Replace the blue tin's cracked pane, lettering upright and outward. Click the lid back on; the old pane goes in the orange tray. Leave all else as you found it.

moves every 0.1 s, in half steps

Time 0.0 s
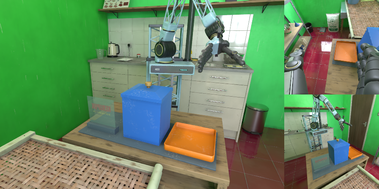C519 R594530459485556419404513527152t500408676i530590678m500590678r470590678e568406584

hold
Ri500503499r500503499
Ri500513494r500513494
Ri500520490r500520490
Ri500528483r500528483
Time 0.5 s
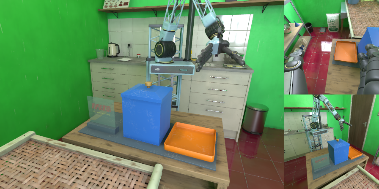C519 R594530459485556419404513527152t500408676i530601673m500590678r470601673e568406584

Ri500522485r500522485
Ri500512491r500512491
Ri500506494r500506494
hold
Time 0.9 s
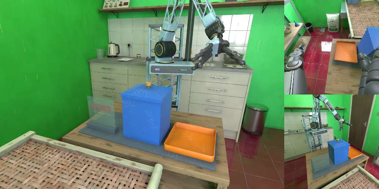C519 R594530459485556419404513527152t500407676i530621660m500590678r470621660e568406584

hold
R490500498500502500500t500504500m500497500
R474502495502504501500t500507500m500493500
R446504489506510501500t500510500m500490500
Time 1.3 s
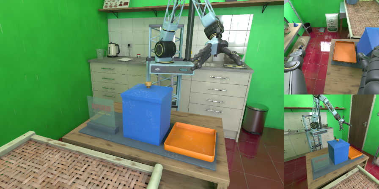C519 R592530458484556419405512528152t500411676i530619662m500586679r470619662e568406584

R419506485509516500500t500511500m500490500
R401508482511518500500t500510499m500490499
R397510480511520500500t500508499m500490499
R395508479513520501500t500506499m500489499
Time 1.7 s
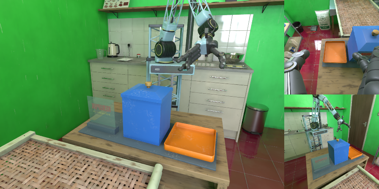C519 R574532455475561425409510539126t500423676i530619662m500573678r470619662e565406582

R395508479512520503500t500506500m500489500
R393508480510520502500t500507500m500489500
R394510481510520502500t500508500m500489500
R395508479511520500500t500508500m500489500
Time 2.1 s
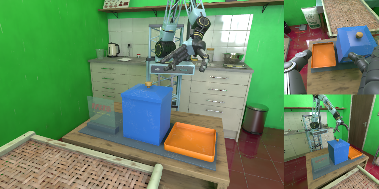C519 R550534451463567436416505553103t500431676i530619662m500558678r470619662e563407578

R395508479513520501500t500509500m500489500
R393508478513520501500t500509500m500488500
R395508479512520503500t500509500m500488500
R397508480510520502500t500509500m500489500
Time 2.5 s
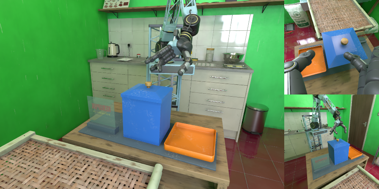C519 R529536447454572447424499565080t500441676i530619662m500544678r470619662e560409571

R400508479510520502500t500509500m500495500
R412508482508516501500t500509500m500496500
R434506486506512501500t500510500
R463502494504508500500t500511500
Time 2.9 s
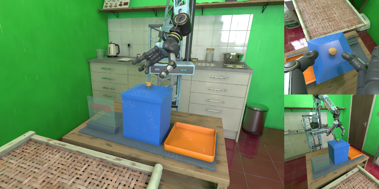C519 R513538444449574456431495572065t500451676i530619662m500539678r470619662e556412563

R486498498t500503500m500495500
Rt500511498i500502498m500481496r500502498
Rt500502500i500506495m500501500r500506495
Rt500502500i500506495m500503501r500506495
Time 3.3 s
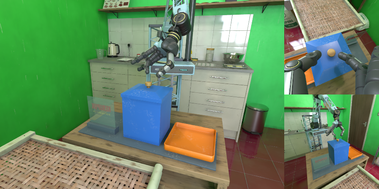C519 R512538444449574457432495573047t500458675i530618662m500529676r470618662e555412562

R498502499t500500501m500502502
R496508498t500505500
R494518495t500505500m500495500
R492530490t500505500m500495500
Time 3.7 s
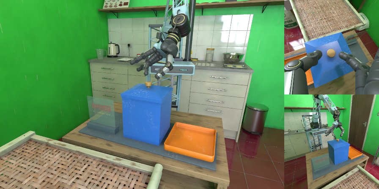C519 R511540443449574457432495573047t500461676i530624657m500531678r470624657e556413561

R491540487t500505500m500495500
R490540489t500505500m500495500
R493534492t500505500m500495500
R495524496t500505500m500495500
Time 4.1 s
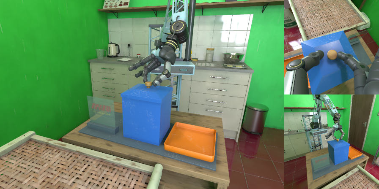C519 R510547441449574457432495573036t500466676i530624657m500526678r470624657e557416555

R499516497t500505500m500499500
Rt500505500m500499500
Rt500505500
R500500500t500505500
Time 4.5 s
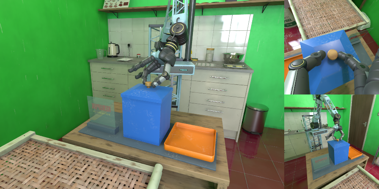C519 R510549441449574457432495573032t500472676i530624657m500527679r470624657e557417553

Rt500505500m500499499
Rt500505500
Rt500505500
Rt500505500m500499500
Rt500505498m500490497
Rt500515494i500496503m500474490r500496503
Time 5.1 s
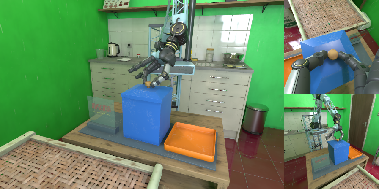C519 R510549441449574457431495573027t500477676i530624657m500528678r470624657e557417553

Rt500524488i500493506m500460481r500493506
R500496500t500526487i500492506m500458479r500492506
R500490500t500526488i500492506r500492506
R500482500i500492506r500492506
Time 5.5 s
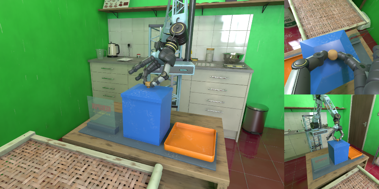C519 R509548441449574457432495573023t500479675i530615665m500525677r470615665e557417553

R500472500i500492505r500492505
R501466503i500492505r500492505
R500468500i500492505r500492505
R500472500i500492505r500492505
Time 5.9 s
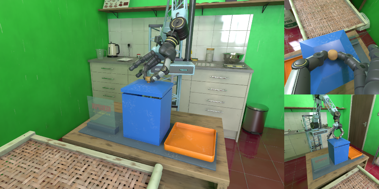C519 R510543441449574457432495573023t500479675i530606670m500525677r470606670e556415557

R500482500i500492505r500492505
hold
hold
hold
R485500513
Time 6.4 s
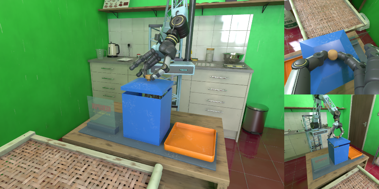C519 R510541441449574457432495573023t500479675i530599675m500525677r470599675e555414558

R468498527
R444496547
R429496560
R418498570
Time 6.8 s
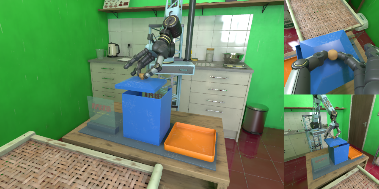C519 R500541449449574457431495573023t500479675i530599675m500525677r470599675e552412563

R413498572
R413498572
R413496572
R414498573
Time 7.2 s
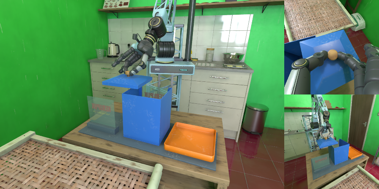C519 R483540463449574457431495572023t500479675i530599675m500525677r470599675e547408571

R417500572
R432512559
R446524546
R458534536
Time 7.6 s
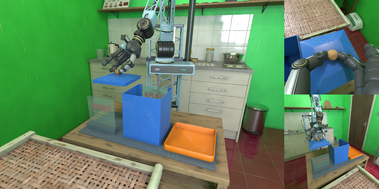C519 R469542475449575457431495572023t500479675i530599675m500525677r470599675e544407574

R471542524
R484548515
R495556506
R497560503
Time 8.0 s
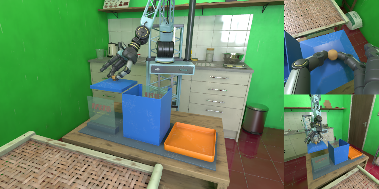C519 R465550479449575457431495573023t500479675i530599675m500525677r470599675e540410569

R498572504
R502586501
R505598498
R503606497
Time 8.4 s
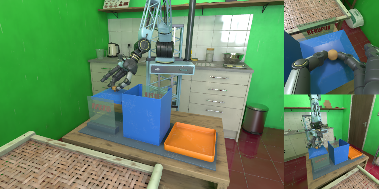C519 R465568479449574457432495573023t500479675i530599675m500525677r470599675e529416557

R503610497
R504610500
R504598500
R504582502
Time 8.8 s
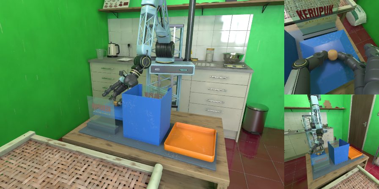C519 R465588478449575457432495573023t500479675i530599675m500525677r470599675e518429541

R502558501
R502538501
R500520500
R499514502
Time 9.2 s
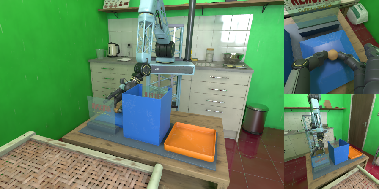C519 R466599478449574457431495573023t500479675i530599675m500525677r470599675e513436535

hold
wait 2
R500500500t500522490m500464484
R500496500500500500500t500510497m500484495
R500492500t500499500m500499500
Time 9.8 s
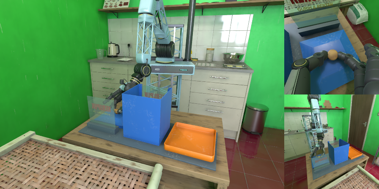C519 R465600478449574457431495573024t500479675i530599675m500526678r470599675e513436534

R500486500m500501500
R499470502
R501454503t500500499m500500499
R501442503t500497500i500502499m500502500r500502499
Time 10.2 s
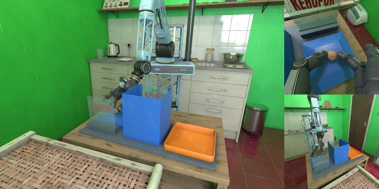C519 R465595479449574457432495573026t500477675i530599675m500527678r470599675e515432538

R502442501t500490500i500513492m500506500r500513492
R501462498t500487501i500519487m500510501r500519487
R498484499t500486501i500519487m500512501r500519487
Rt500487500i500514489m500511500r500514489
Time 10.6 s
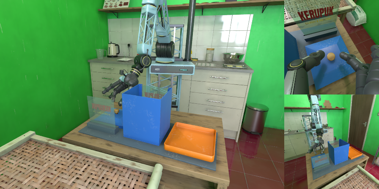C519 R466587479449574457431495573046t500466676i530615665m500535678r470615665e519426544

Rt500491500i500509493m500506500r500509493
hold
Rm500499500
Rt500496501i500499501m500502501r500499501
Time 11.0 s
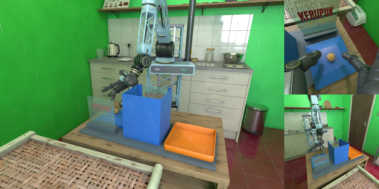C519 R465587478449574457431495573060t500458676i530624657m500541678r470624657e519426544

Rt500485504i500491507m500514503r500491507
Rt500467505i500479515m500526504r500479515
Rt500457500i500472517m500541500r500472517
Rt500462497i500475514m500537497r500475514
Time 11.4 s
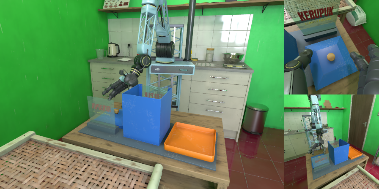C519 R465587478449574457431495573113t500431681i530606671m500567682r470606671e519426544

Rt500476495
Ri500493503m500510497r500493503
Rt500496498
hold
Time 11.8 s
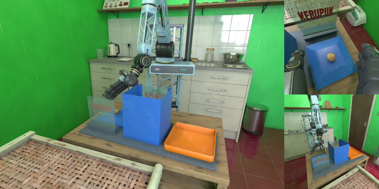C519 R465587479449574457431495573152t500408677i530591678m500590678r470591678e519426544

R501490498501504498500t500503499i500496500m500497500r500496500
R503476499502508496500t500506500i500493500m500493500r500493500
R505462498501512492500t500509500i500491500m500490500r500491500
R505460498502514490500t500510500i500490500m500490500r500490500
